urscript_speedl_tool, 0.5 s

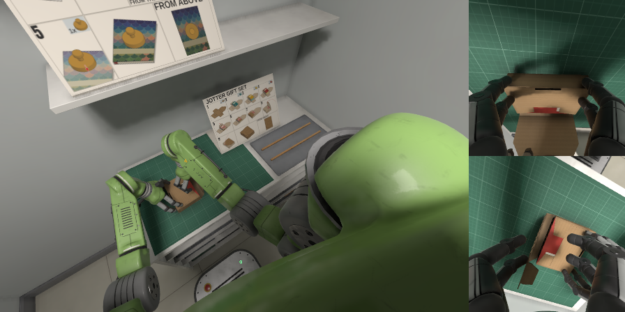R -178 690 347, 0 100 0, -52 0 -85, 62, tips 18 -39 140, 18 39 140, -18 39 140, -18 -40 140. L -284 760 305, 30 92 23, -59 0 80, 112, tips 19 64 147, 18 -64 146, -18 -64 146, -18 64 147. Base. Camera 1649, 0 82 57, 100 0 0

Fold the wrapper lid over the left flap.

speedl(in_tool([0.016, 0.009, -0.003, 0.00, 0.00, -1.72]), a=5) # right
rq_move(130) # right
set_thumb([0.000, 0.000, 0.000]) # right
set_index([0.000, 0.000, 0.000]) # right
set_middle([0.000, 0.000, 0.000]) # right
set_ring([0.000, 0.000, 0.000]) # right
speedl(in_tool([-0.001, 0.001, -0.005, 0.00, 0.00, 0.00]), a=5) # left
rq_move(30) # left
set_thumb([0.000, 0.000, 0.000]) # left
set_index([0.000, 0.000, 0.000]) # left
set_middle([0.000, 0.000, 0.000]) # left
set_ring([0.000, 0.000, 0.000]) # left
set_base([0.000, 0.000, 0.000])
